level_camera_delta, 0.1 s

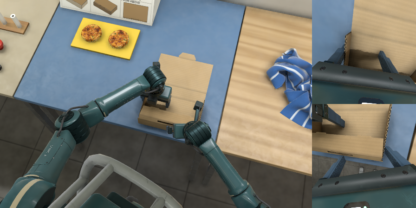R 70 1138 407, -13 91 40, 99 12 5, 108. L -35 1168 528, -1 100 5, 96 3 -29, 82. Base. Camera 1184, -3 91 40, 100 3 0

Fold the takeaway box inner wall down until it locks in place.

R501497507500509508499 L499513499501500503501 B500500500
